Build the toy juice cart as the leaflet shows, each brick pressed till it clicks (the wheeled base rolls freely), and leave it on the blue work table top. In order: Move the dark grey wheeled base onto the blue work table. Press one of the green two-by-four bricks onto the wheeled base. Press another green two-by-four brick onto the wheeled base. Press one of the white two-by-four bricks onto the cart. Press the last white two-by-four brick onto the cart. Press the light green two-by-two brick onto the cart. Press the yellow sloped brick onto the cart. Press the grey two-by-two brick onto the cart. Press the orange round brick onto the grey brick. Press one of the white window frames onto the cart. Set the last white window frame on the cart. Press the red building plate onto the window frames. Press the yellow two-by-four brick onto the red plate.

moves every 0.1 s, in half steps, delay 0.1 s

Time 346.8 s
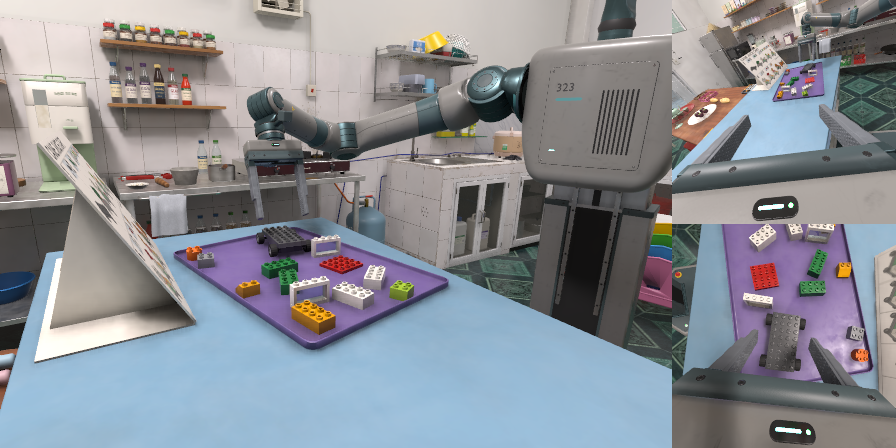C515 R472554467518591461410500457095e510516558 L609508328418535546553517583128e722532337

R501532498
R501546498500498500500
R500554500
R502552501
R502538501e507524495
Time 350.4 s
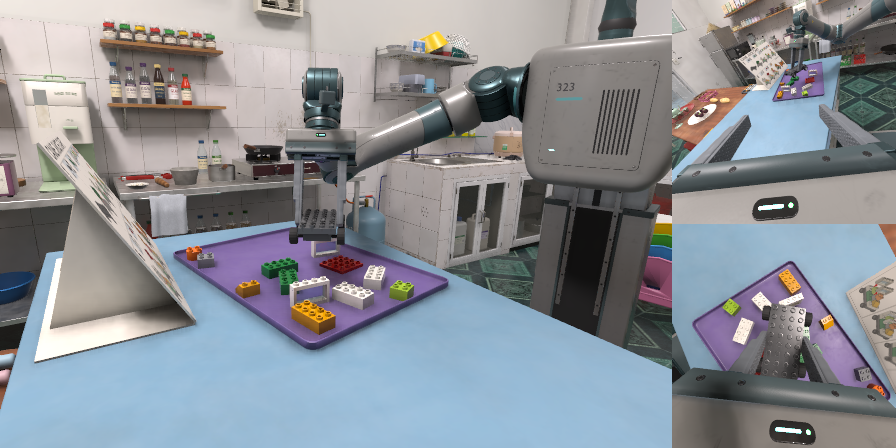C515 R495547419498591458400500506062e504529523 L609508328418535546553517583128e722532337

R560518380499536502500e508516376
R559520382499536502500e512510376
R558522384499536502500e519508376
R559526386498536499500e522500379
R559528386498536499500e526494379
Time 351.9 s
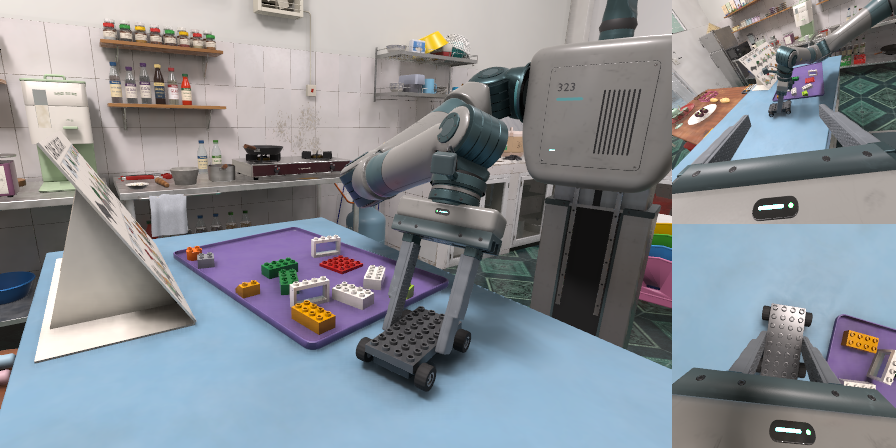C515 R525567358472591468424499565062e519530457 L609508328418535546553517583128e722532337

R501506503498500499500
hold
hold
hold
hold
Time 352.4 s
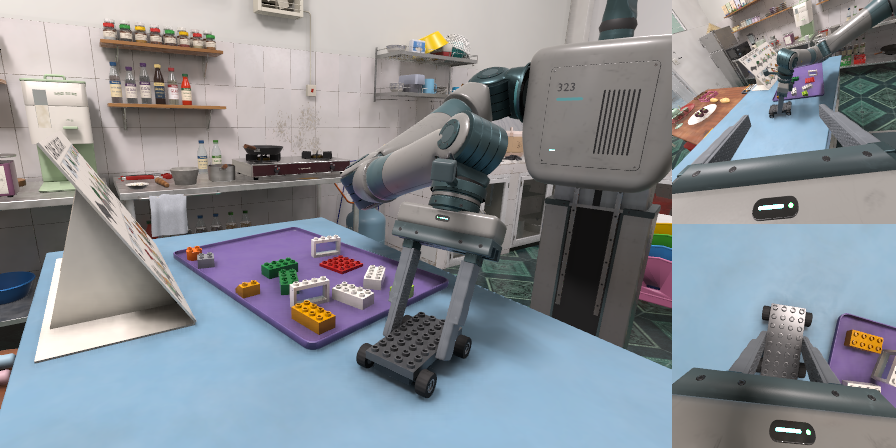C515 R525569358472590468424500565062e520531457 L609508328418535546553517583128e722532337

hold
R498498503
hold
hold
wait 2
R501498503500500500524
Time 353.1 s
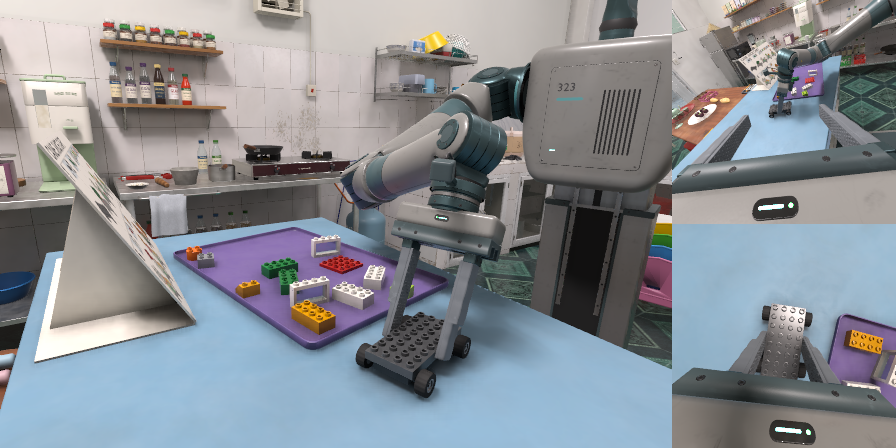C515 R525569358472590468424500565062e520531458 L609508328418535546553517583128e722532337

hold
hold
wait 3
R499492502
R499484502
R501470503e491474492
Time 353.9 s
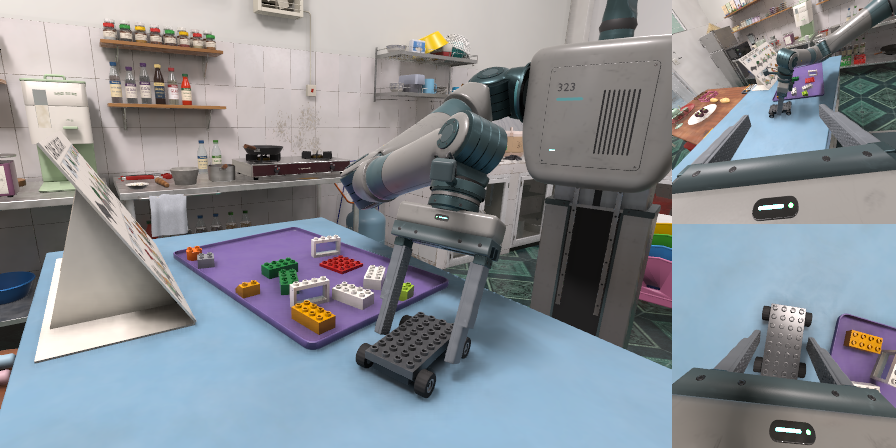C515 R525568358472590468424500565086e520531457 L609508328418535546553517583128e722532337

R500458504e482456492
R495444509e478450494
R491436516500502500500
R482436529e474458510
R470444545500504500500e460448530
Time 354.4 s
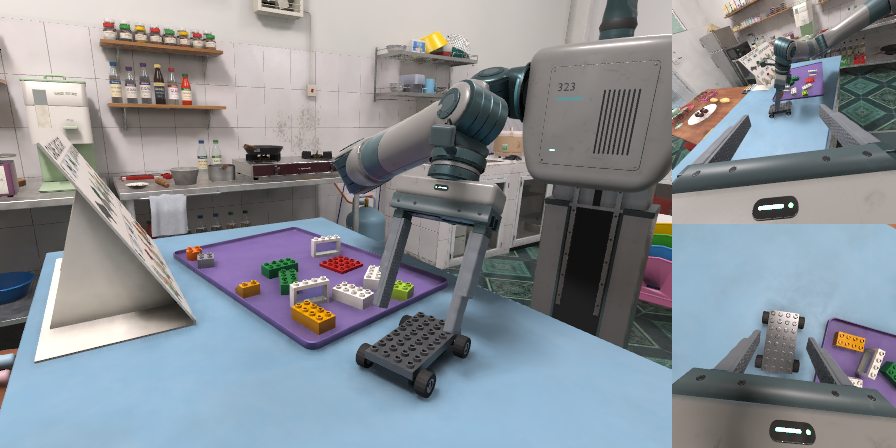C515 R524558359472590468425500566086e516523457 L609508328418535546553517583128e722532337

R453458568500506500500e453458556
R440472586500508500460e452474577
R430486600501508498460
R422492610501508498475
R420498613500508500500
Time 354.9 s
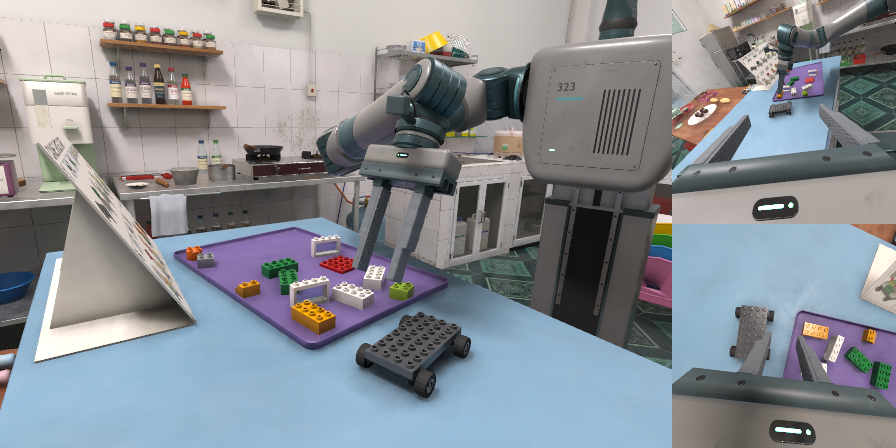C515 R512551375470590469428500569046e506516470 L609508328418535546553517583128e722532337

R421504616500508500500
R419504615500510500500
R419506615500510500500
R419508615500510500500
R419510615502510501500
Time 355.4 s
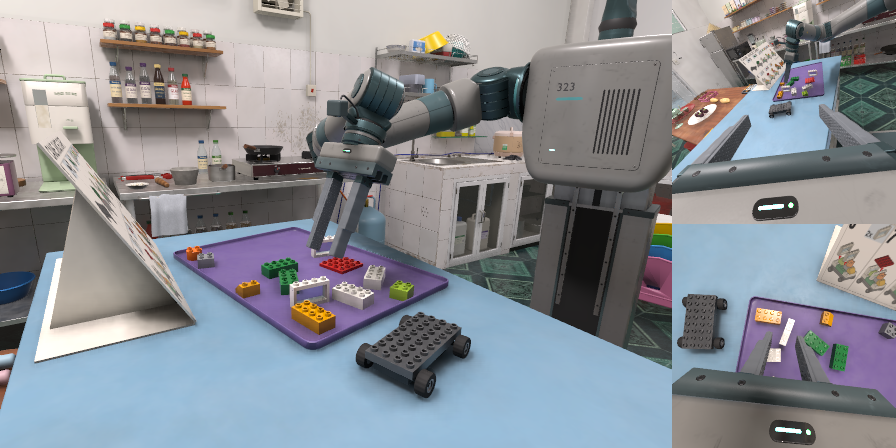C515 R494552400468590471433500574043e499516497 L609508328418535546553517583128e722532337

R421512612502510501500
R427512606500508500500
R437512591500508500500
R449508575
R464506551500504500500
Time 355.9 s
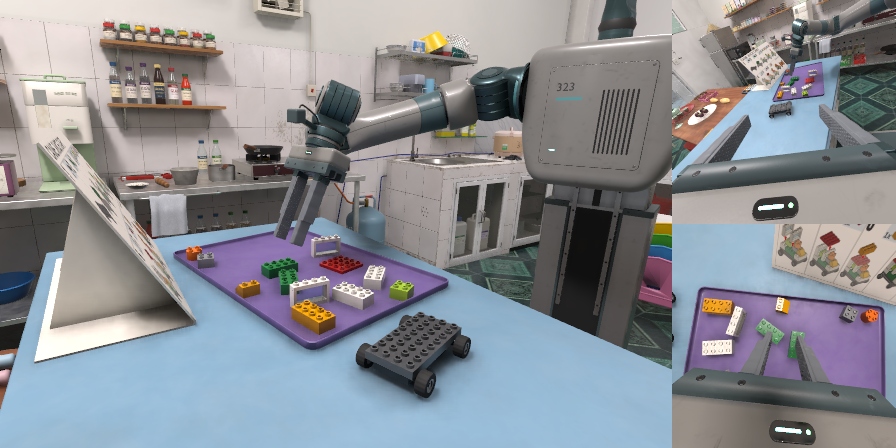C515 R478555423466590473438500578043e498514522 L609507328418535546553517583128e722532337

R476502535
hold
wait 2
R501498503
hold
R501500503500500500495
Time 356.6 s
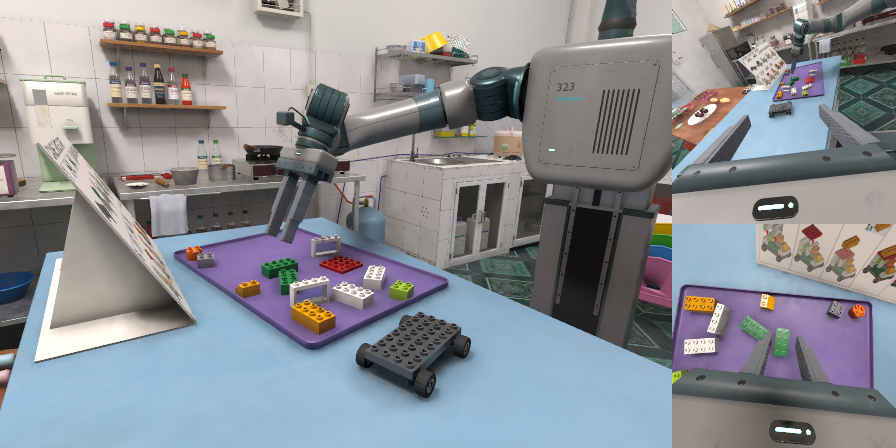C515 R474555428466590473439500579043e499512529 L609508328418535546553517583128e722532337

R502506501
R502516501500502500500
R503534499
R501548498
R503556499
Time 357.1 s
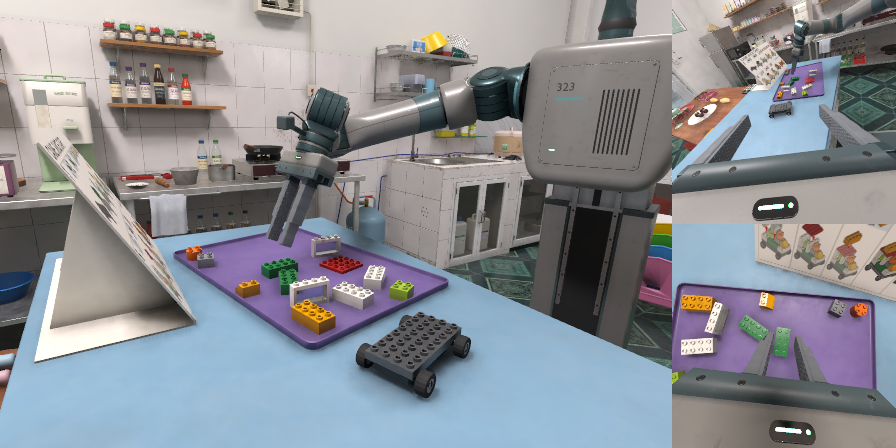C515 R474558428466590474439500579038e499514529 L609508328418535546553517583128e722532337

R502552501
R502540501
R501526503
hold
hold
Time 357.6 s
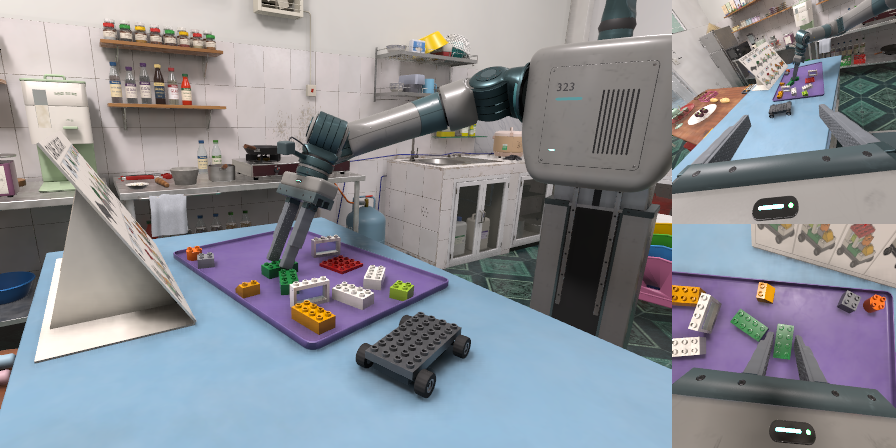C515 R474569428466590474439500580038e501518530 L609508328418535546553517583128e722532337

hold
R502498501500500500481
hold
hold
hold
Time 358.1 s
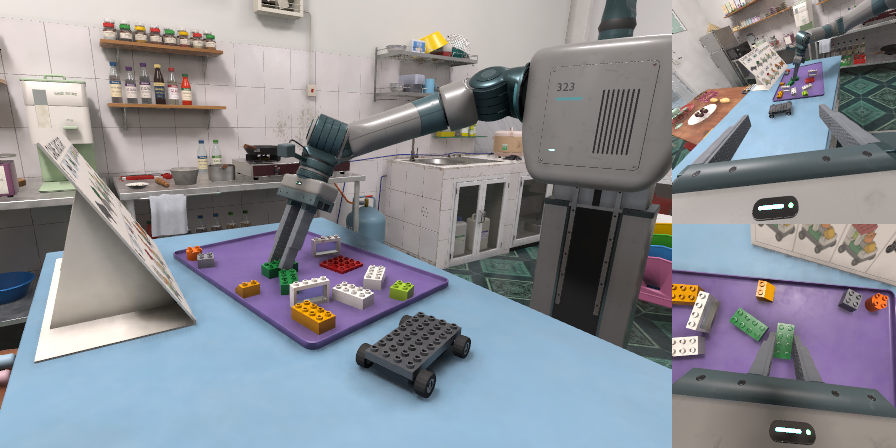C515 R474569428466590474439500580030e501518530 L609508328418535546553517583128e722532337

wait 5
R502498501
hold
hold
R502492501
R502486501
R503474499
R506466494
R515454481500498500500
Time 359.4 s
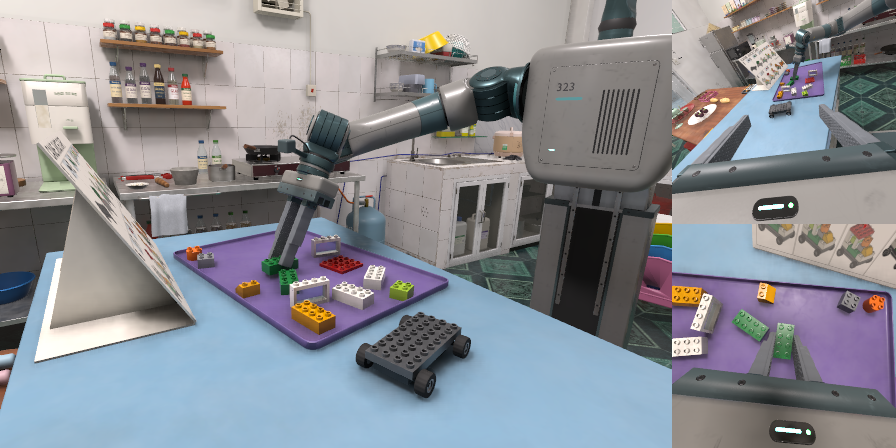C515 R474567428466590474439500580030e500518530 L609508328418535546553517583128e722532337

R526448466e487484454
R539444446500496500500
R550448432502494501500
R564456414500492500500
R572466400500490500500
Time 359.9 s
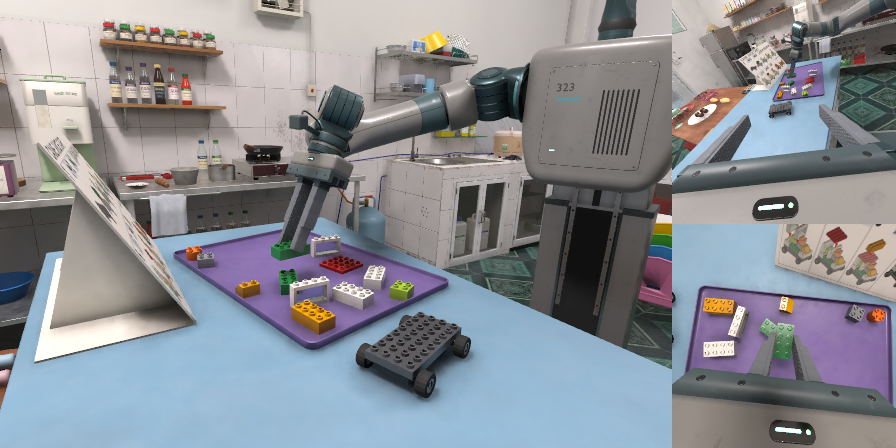C515 R482556417466590473437500578030e498515520 L609508328418535546553517583128e722532337

R578476395500490500500
R580482391500490500500
R582488390500490500500
R581492389498490499500
R582500390497490501500
